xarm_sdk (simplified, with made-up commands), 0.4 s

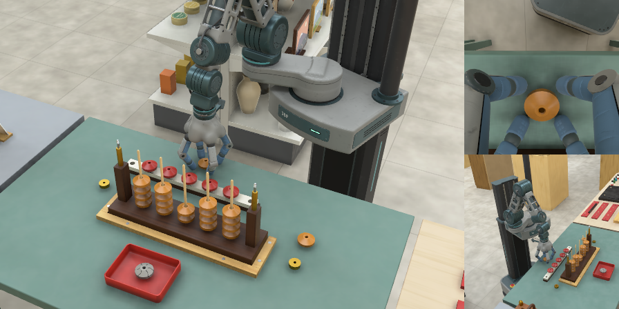R 411 -94 18, 0 0 -100, 43 90 0, 54, tips 0 -36 157, 37 0 158, 0 36 158, -36 0 158. Base. Camera 1262 828 1044, -56 -54 -62, -70 71 1
arm.set_servo_cartesian([410.9, -93.9, 18.1, 180.0, 0.0, 154.6])
arm.set_gripper_position(284)
arm.move_thumb(0.0, -36.5, 157.5)
arm.move_index(36.6, 0.0, 157.7)
arm.move_middle(0.0, 36.1, 157.8)
arm.move_ring(-36.0, 0.0, 157.8)
base.move(0.0, 0.0, 0.0)

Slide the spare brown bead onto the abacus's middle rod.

arm.set_servo_cartesian([411.0, -93.9, 18.2, 179.9, 0.0, 154.6])
arm.set_gripper_position(215)
arm.move_thumb(0.0, -29.4, 157.5)
arm.move_index(28.8, 0.0, 157.7)
arm.move_middle(0.0, 28.0, 157.8)
arm.move_ring(-27.9, 0.0, 157.8)
